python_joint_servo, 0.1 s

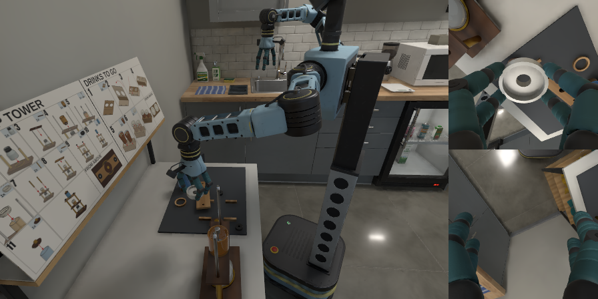R joints 149 43 -121 113 -48 88 147, 378 -160 478, 0 0 -100, 0 100 0, 112, tips 19 -66 131, 19 66 131, -19 66 131, -19 -66 131. L joints 84 112 -99 102 -90 76 -18, 280 580 217, 0 0 -100, 99 -14 0, 42, tips 19 29 131, 19 -29 131, -19 -28 131, -19 29 131. Torso joints 782. Base. Camera -142 1022 719, 49 -71 -50, -84 -55 -3
right.servo_j([2.598, 0.755, -2.114, 1.970, -0.841, 1.544, 2.570])
right.gripper.move(0.112)
right.move_thumb(0.019, -0.066, 0.131)
right.move_index(0.019, 0.066, 0.131)
right.move_middle(-0.019, 0.066, 0.131)
right.move_ring(-0.019, -0.066, 0.131)
left.servo_j([1.464, 1.952, -1.720, 1.778, -1.579, 1.320, -0.313])
left.gripper.move(0.042)
left.move_thumb(0.019, 0.029, 0.131)
left.move_index(0.019, -0.029, 0.131)
left.move_middle(-0.019, -0.028, 0.131)
left.move_ring(-0.019, 0.029, 0.131)
torso.move(0.782)
base.move(0.000, 0.000, 0.000)

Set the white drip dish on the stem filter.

left.servo_j([1.478, 1.935, -1.629, 1.579, -1.543, 1.426, -0.495])
left.gripper.move(0.027)
left.move_thumb(0.019, 0.022, 0.129)
left.move_index(0.019, -0.015, 0.128)
left.move_middle(-0.019, -0.015, 0.127)
left.move_ring(-0.019, 0.016, 0.128)
